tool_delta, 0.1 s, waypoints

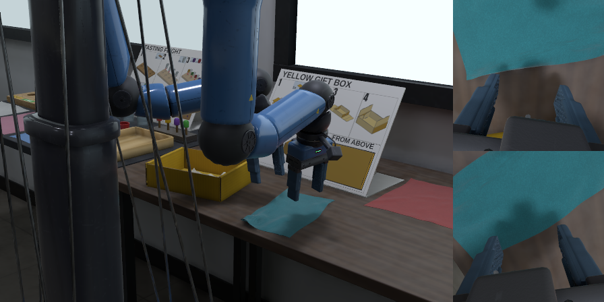R 183 479 1286, -3 99 15, 80 -7 60, 66. L 104 478 1392, 14 99 -7, -80 7 -60, 66. Base. Camera 553, 0 29 96, 100 -1 0

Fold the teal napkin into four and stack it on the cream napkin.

R503509500504501486503 L511506501499501486503 B500500500
